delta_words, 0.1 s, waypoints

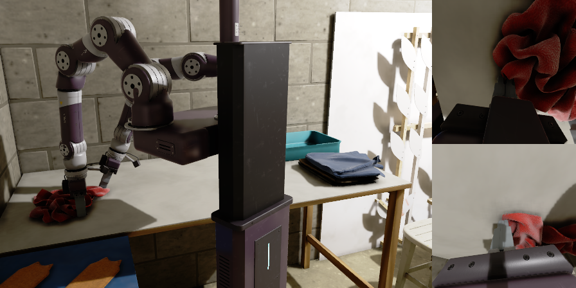R -451 523 1315, -43 90 -10, 26 1 -97, 0. L -454 525 1088, 0 100 0, -34 0 94, 5. Base. Camera 1342, 0 27 96, 100 2 0

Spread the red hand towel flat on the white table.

R right 16 down 11 away 3 tipright 1 L right 1 down 2 near 1 tipaway 0 open 2 B500500500
